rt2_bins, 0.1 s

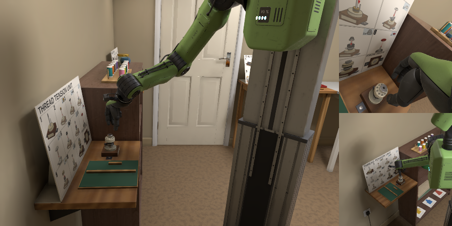R 301 -494 130, 0 -9 -100, -28 -96 8, 38, tips 15 21 124, 24 73 125, 6 73 125, -10 40 66. Base. Camera 849 270 516, -72 -61 -34, -66 75 4

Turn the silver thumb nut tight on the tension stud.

0 125 131 130 128 128 141 155 128 128 128 128 128 128 128 128 128 128 128 128 128 128 128
